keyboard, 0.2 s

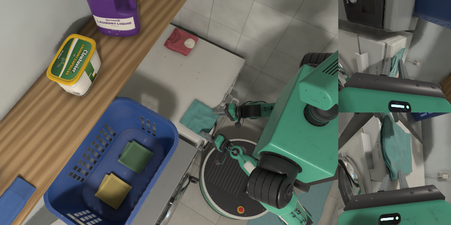R 235 1392 538, -84 52 14, -48 -84 23, 22. L 161 1387 413, -75 37 55, -31 -93 19, 21. Base. Camera 1403, -2 93 36, 100 2 0

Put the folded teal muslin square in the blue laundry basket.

R> r1 x3 L> r1
